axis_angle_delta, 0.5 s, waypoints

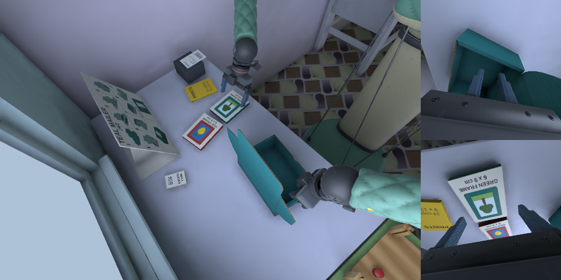R 602 -395 79, 35 3 -94, -9 100 0, 110. L 717 56 121, 5 -32 -95, 99 10 2, 30. Base. Camera 988 108 839, -21 -45 -87, -79 60 -12

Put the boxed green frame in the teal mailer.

right position: -0.5 -1.1 -0.5; rotation: -0.02 0.74 0.67 1.1
left position: -0.1 0.0 -0.1; rotation: 0.11 0.09 -0.99 14.3; gripper: 0.0
base: 0.0 0.0 -0.1
